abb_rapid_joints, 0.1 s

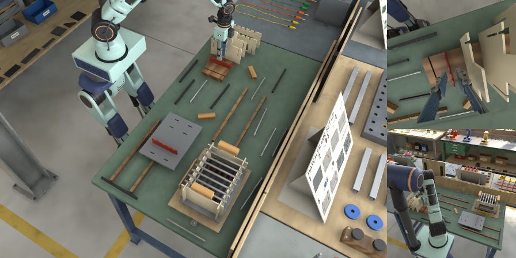R joints -39 42 6 96 -7 43 49, 417 358 92, 0 -1 -100, 1 100 -1, 28. Torso joints 404. Base. Camera 928 -806 1231, -29 50 -82, 87 50 0
MoveAbsJ [-38.6,41.7,6.1,95.6,-6.5,43.1,48.7], vmax, fine, tool0;
g_MoveTo 28.0;
Set_torso [404.1];
Set_base [0.0,0.0,0.0];

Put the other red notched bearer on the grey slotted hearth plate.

MoveAbsJ [-37.8,42.1,6.5,96.1,-6.4,42.2,47.6], vmax, fine, tool0;
